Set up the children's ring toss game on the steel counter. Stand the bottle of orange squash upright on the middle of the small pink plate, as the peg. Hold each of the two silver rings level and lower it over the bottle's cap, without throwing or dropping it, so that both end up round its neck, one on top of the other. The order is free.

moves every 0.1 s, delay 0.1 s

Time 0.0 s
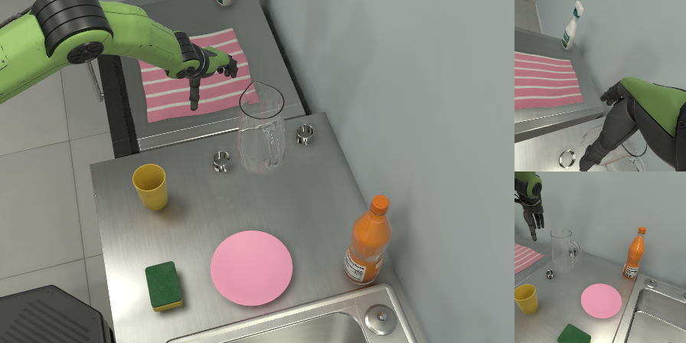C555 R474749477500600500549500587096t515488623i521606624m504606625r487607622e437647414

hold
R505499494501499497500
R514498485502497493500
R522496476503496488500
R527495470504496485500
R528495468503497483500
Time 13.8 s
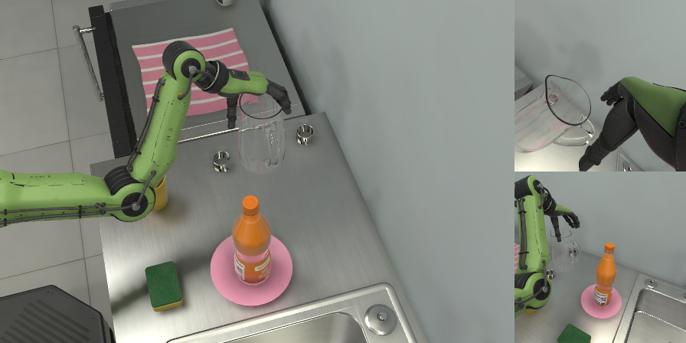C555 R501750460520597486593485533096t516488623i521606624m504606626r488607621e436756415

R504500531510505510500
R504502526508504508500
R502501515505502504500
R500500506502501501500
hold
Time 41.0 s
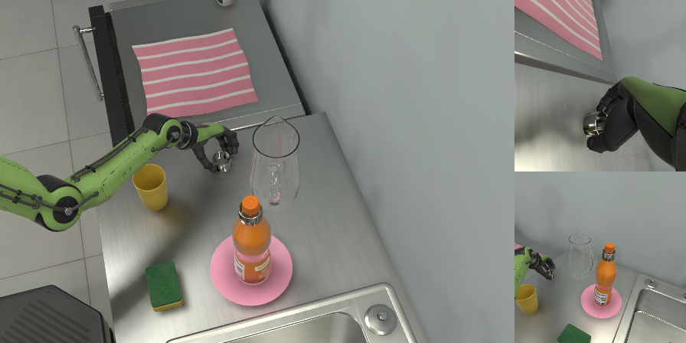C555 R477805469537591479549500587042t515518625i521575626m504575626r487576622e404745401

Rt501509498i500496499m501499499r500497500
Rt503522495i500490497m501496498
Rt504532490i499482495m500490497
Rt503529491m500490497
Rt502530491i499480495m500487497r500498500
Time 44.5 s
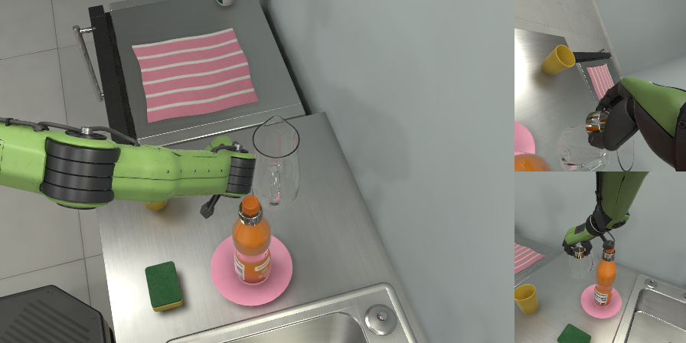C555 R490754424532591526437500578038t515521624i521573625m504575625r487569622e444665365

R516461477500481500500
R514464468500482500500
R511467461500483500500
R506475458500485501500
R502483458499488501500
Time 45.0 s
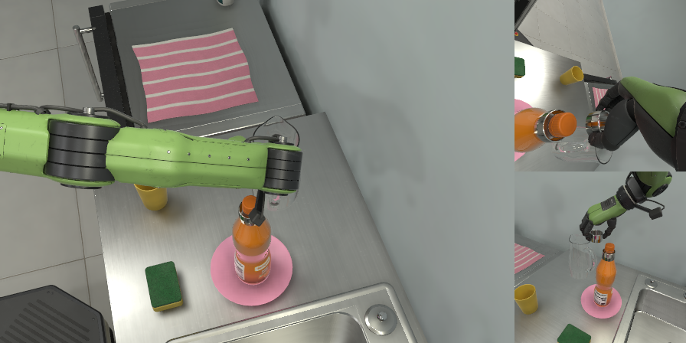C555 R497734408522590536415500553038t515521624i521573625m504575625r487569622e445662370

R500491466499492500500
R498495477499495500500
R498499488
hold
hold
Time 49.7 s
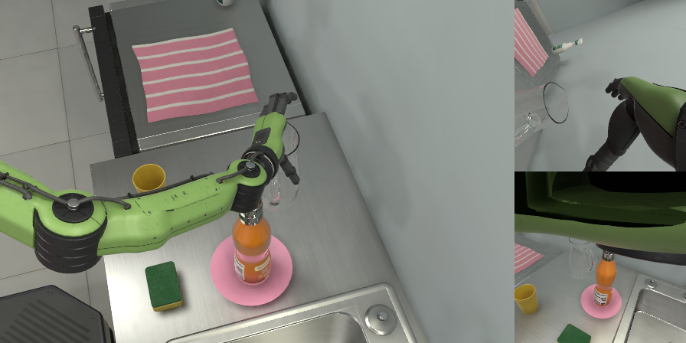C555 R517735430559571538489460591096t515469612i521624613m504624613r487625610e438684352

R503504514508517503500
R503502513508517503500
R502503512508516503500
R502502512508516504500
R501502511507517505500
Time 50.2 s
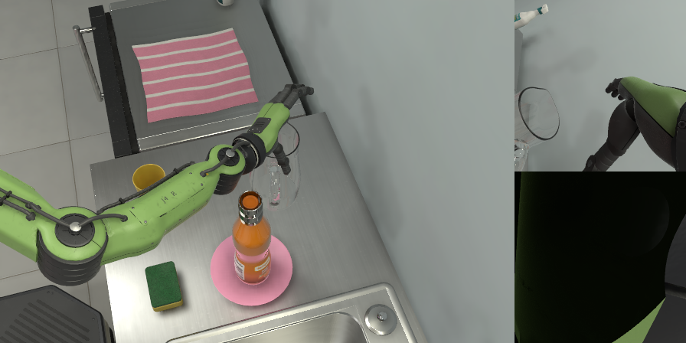C555 R520737436565570529520447583096t515469612i521624613m504624613r487625610e435696352

R500501511507517505500
R499501510507516505500
R498501510506516506500
R498501509506516507500
R498501509506516508500
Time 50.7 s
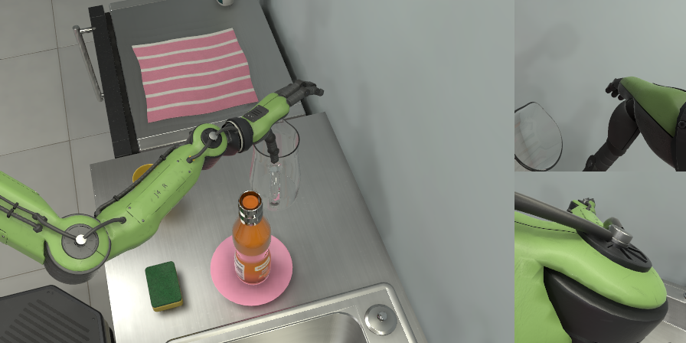C555 R519738441565574518549441564096t515469612i521624613m504624613r487625610e432709358

R498501508505516508500
R497501508505516509500
R496502507505515510500
R495504506504515510500
R495505505504514511500
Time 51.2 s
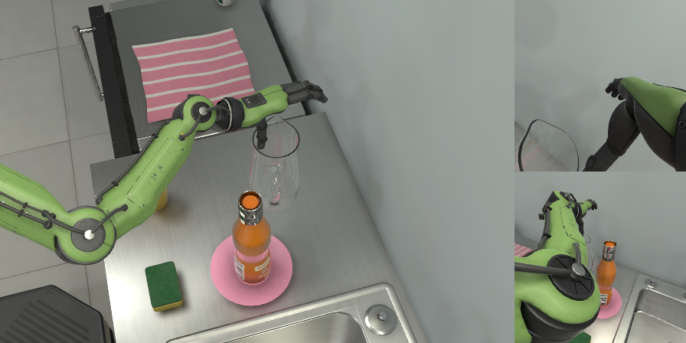C555 R517740445556583508574446540096t515469612i521624613m504624613r487625610e430719370

R495506505504514512500
R494508505503514512500
R494509505503513513500
R493511504503513513500
R492512503503513513500
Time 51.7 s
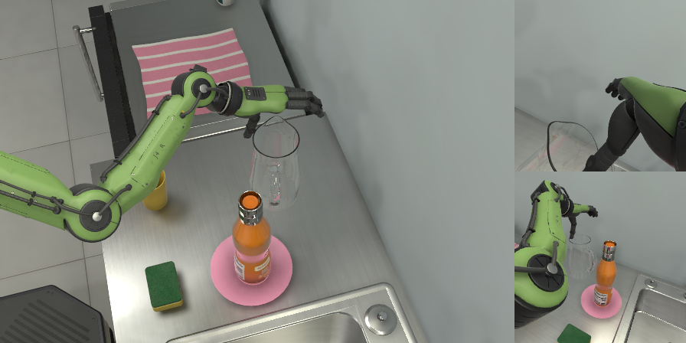C555 R514744448537593502592463515096t515469612i521624613m504624613r487625610e429724385

R492513503502513513500
R492513503502513513500
R494510503501509510500
hold
R499500499500501501500
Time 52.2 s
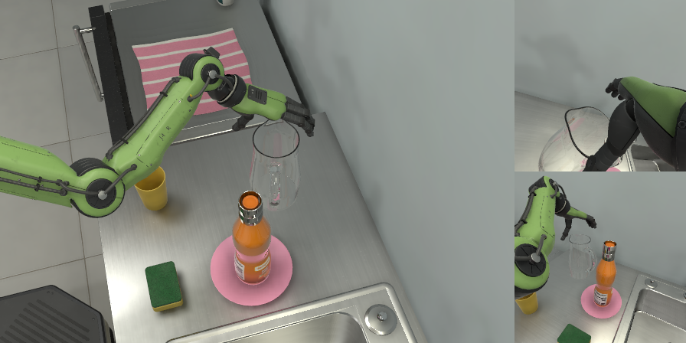C555 R509751450515599500599485492096t515469612i521624613m504624613r487625610e429724397

hold
hold
R500507500500499500500
R500518501500498500500
R499525500500497500500
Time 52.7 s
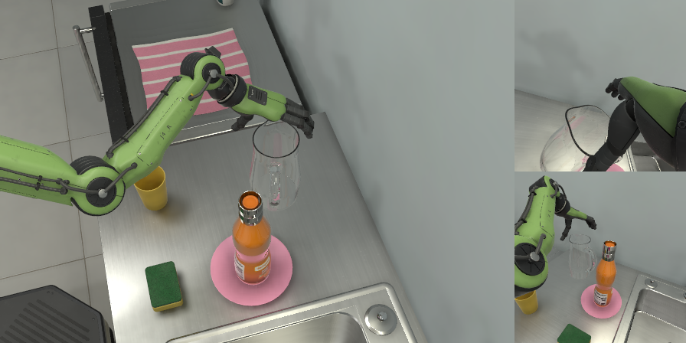C555 R509752449514599500599486492096t515469612i521624613m504624613r487625610e429724397

R499525499500497500500i500498501r500498501
R499521499500497500500t500504503i500494504m500495504r500494504
R499516500
R499510500500498500500i500496504m500495504r500495504
Rt501502501i500496503m500495503r500496503
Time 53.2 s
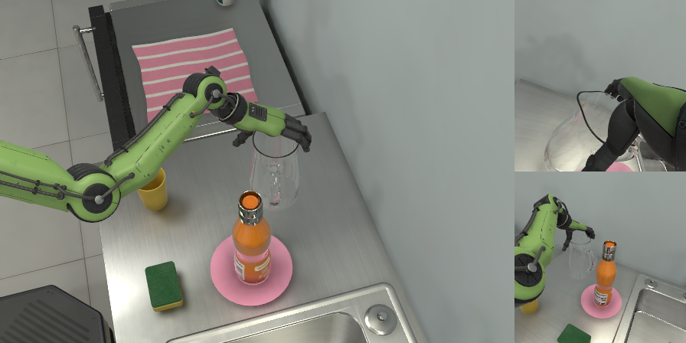C555 R509764449513599500599487496096t515472614i521619616m504620616r487620613e426728396

Rt500502501i500499500m500495503r500496503
Rt500503502i500499500m500495503r500495503
Rt500504503m500496503r500495503
Rt500504502m500496503r500495503
Rt500504502m500496503r500496503
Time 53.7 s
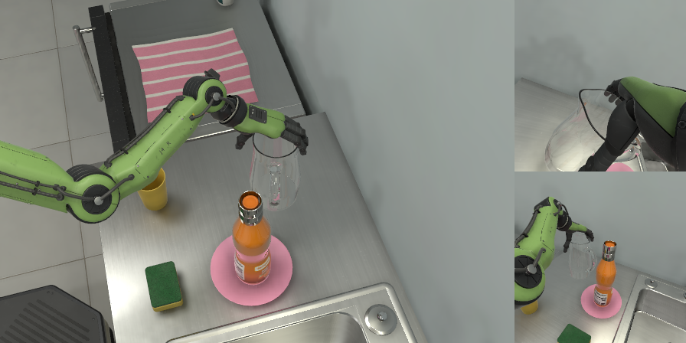C555 R509765449514599500599486497096t515476617i521619616m504613621r487613618e426728395

Rt500504502m500495503r500495503
Rm500499500r500500499
Rt500503501m500500499r500501499
Rt500504503
hold
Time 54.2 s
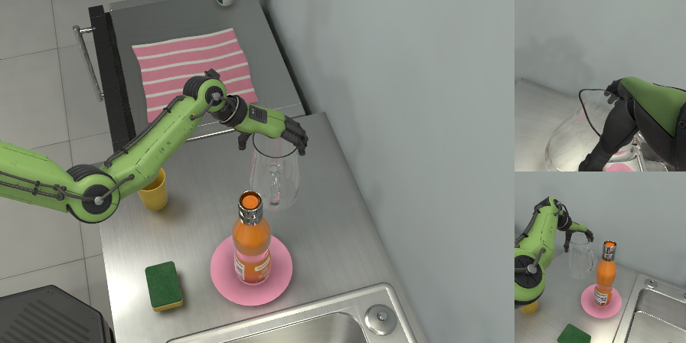C555 R509765449514599500599486497096t515483620i521618617m504611623r487611619e426728395

Rt500504502
Rt500507502
Rt500506502
Rt500503501
hold
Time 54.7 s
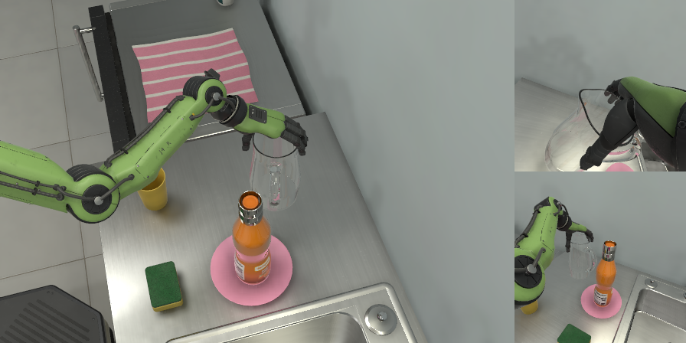C555 R509765449514599500599486497096t515490623i521619616m504611623r487612619e426728395

Rt500501500
hold
Rt501500500
Rt500499500
hold
Rt500498500
Rt500503501i500496502m500498501r500499500
Rt500514503i500491504m500495501r500497501
R500497500500501500500t501527503i499485505m500491501r500496501
R500493500t501530502i499483506m500489502r500496501
R500490501500501500500t500523501i499484505m500489502r501495502
R499487501i499485505m500488502
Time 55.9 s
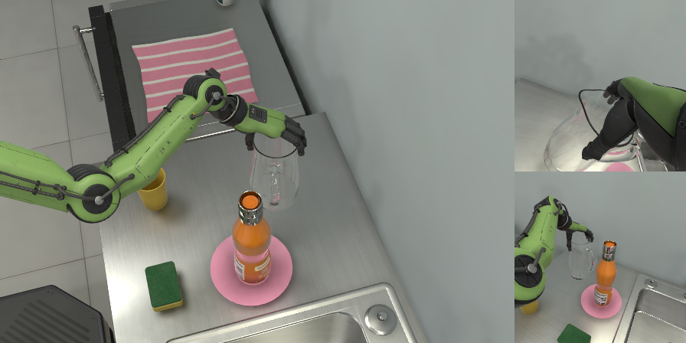C555 R509764449514599500599486497095t516501626i521613618m504609623r487609620e426728395

R499488501501501499500t499521501
Rt498522501i500487504m500491501r500501500
R498492500
hold
R499494499499500500500t497523501i499489504r501496501
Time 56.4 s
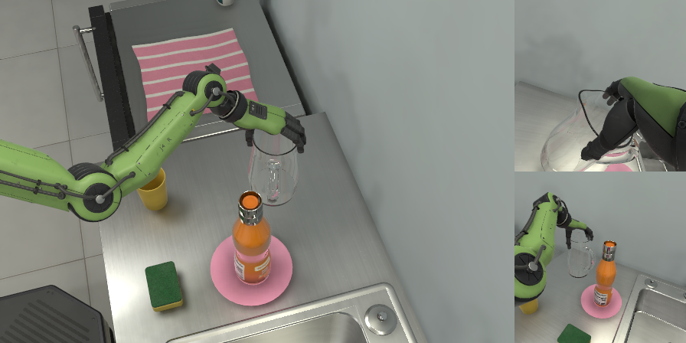C555 R509762449514599501599486495094t516499625i521611619m504607624r487608621e427727396

hold
R498496500
R497496504500498499500i500488504r501502500
R495496509500496499500
R493496516499494500500m501491501r501497501
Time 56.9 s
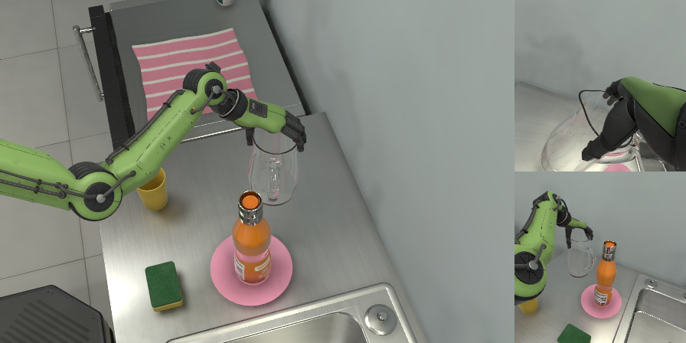C555 R509761450514599501599486496095t515499625i521612619m504607624r487608621e427727396

R492496522499492500500
R491496527500490500500
R490496529500490499500
R490496528500490499500
R491496527500491499500
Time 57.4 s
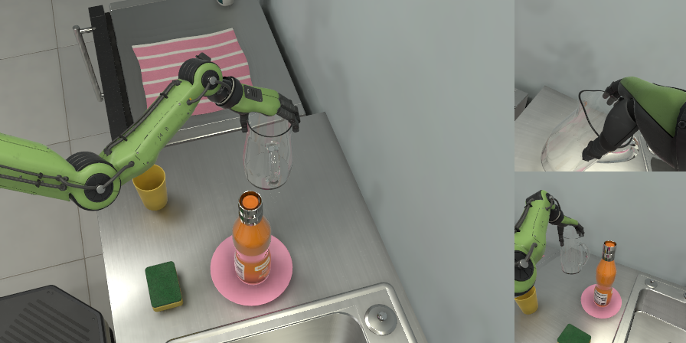C555 R505761462513599503598486511095t515499625i522612619m504607624r487608621e425728403

R492498523500492500500
R493498518500494500500
R495500511500496499500
R496502506500497499500
R497503502
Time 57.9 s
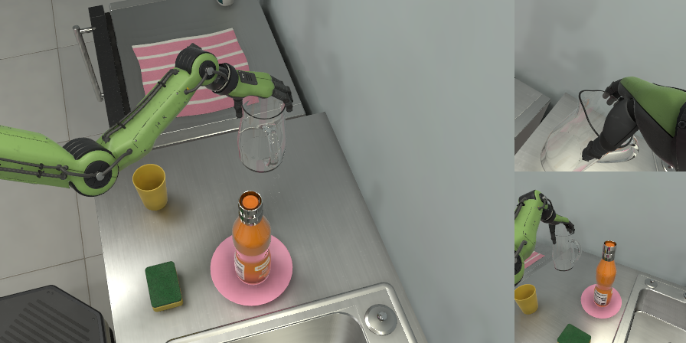C555 R502762474513599505596486524095t515499625i522612619m504607624r487607621e423729410

R498503499
R499501499
R499502498499500500500t499519501i499490503m500492500r500498501
Rt500508501i499496501m500496500r500499500
R500502499t500499500i500501500m500501500r500501500
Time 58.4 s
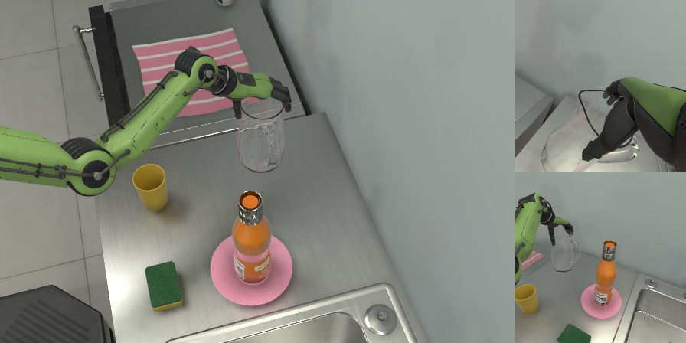C555 R501764474513599505596486526095t515499625i522612619m504607624r487608621e422729410

Rt500498500i500502499m500502499r500502499
Rt499498500i500503498m500503498r500503498
R500501500500500500500t499498500i500503498m500504498r500504497
R500501500t499489496i499512491m500510494r500510493
Rt499475487i499514489m500513492r500513491
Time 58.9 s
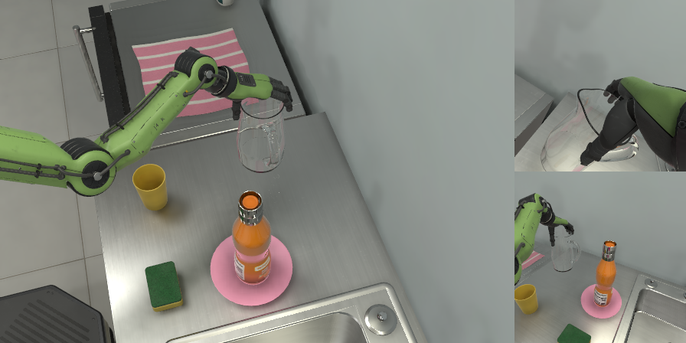C555 R501764474513599505595486526096t515493625i522617616m504612622r487612618e422729410

Rt499472482i499510492m500509494r500509494
Rt500481487m500505497r500505497
Rt500497497i500499501
Rt500504503i500497503
Rt500505504i500495505
R500500500i500495505
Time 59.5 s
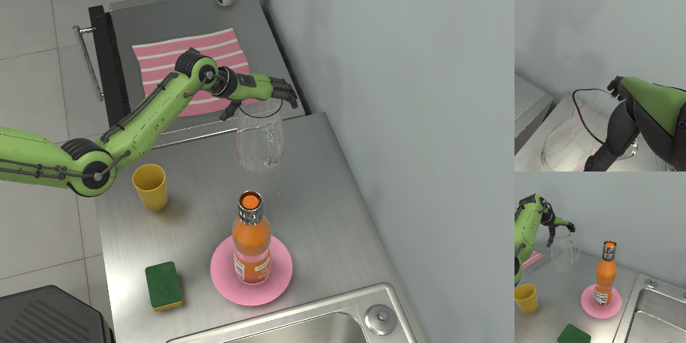C555 R502765474513599505596486526096t515468611i521628608m504623615r487624611e422729410

hold
R500499500
R499489500500501500500
R498476500500502500500
R496467498500503500500
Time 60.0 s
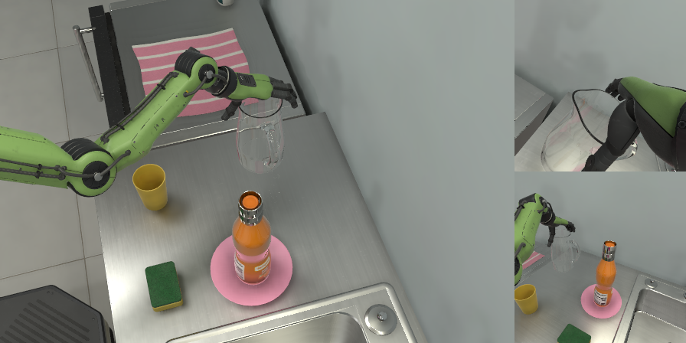C555 R502763474513599505596486526096t515471613i521623613m504623615r487624611e422729410

R494463497500504500500
R488463493500504500500
R482465489500505500500
R478472486499505501500
R476479486499504501500
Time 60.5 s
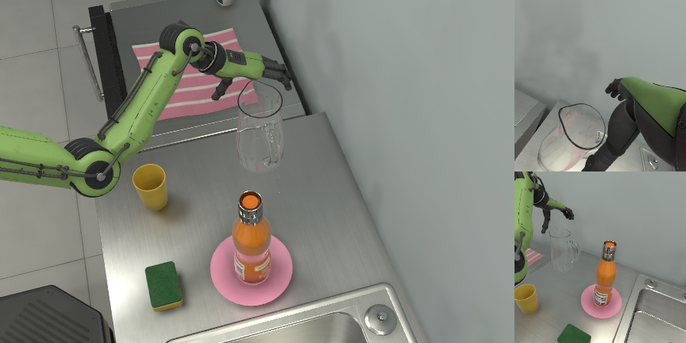C555 R497744471514599504597485519096t515471613i521623613m504624615r487624611e425727408

R483488491500503501500
R493496496
hold
hold
hold
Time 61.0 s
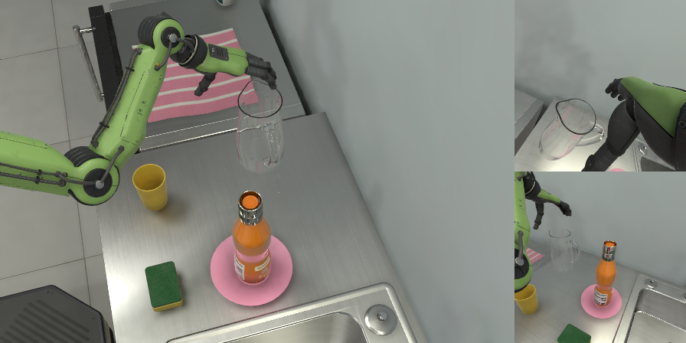C555 R490738467514599503598486514096t515471613i521623613m504624615r487624611e425728405

hold
hold
hold
hold
hold
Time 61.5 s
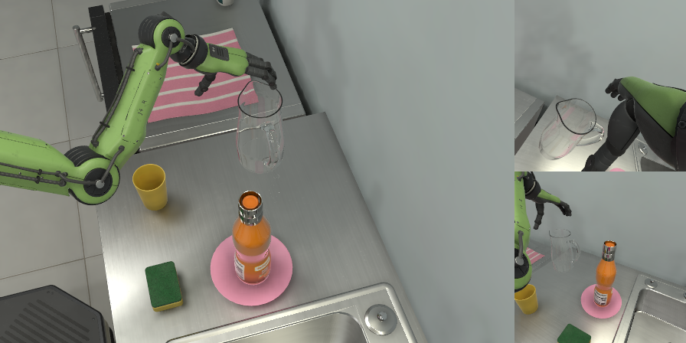C555 R490738467513599503598486514096t515471613i521623613m504624615r487624611e425728405

hold
hold
hold
hold
hold
